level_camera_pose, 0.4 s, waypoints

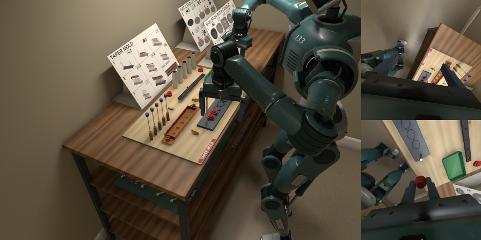R 234 678 1227, 0 100 1, -72 0 69, 29. L 99 584 712, 0 100 0, -95 0 30, 110. Base. Camera 1742, -4 65 76, 100 5 0
R558669557500600501428500569029 L525646428500600500405500530110 B500500500

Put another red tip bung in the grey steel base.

R544671538500600500428500569018
